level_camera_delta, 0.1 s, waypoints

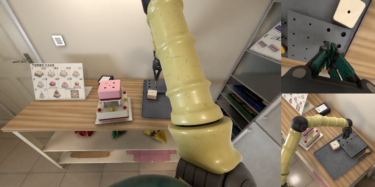R 137 479 829, 0 100 1, -100 0 7, 2. Base. Head -37 38. Camera 615, 0 62 78, 100 0 0

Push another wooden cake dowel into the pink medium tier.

R451463463500499500498 B500500500 E501500
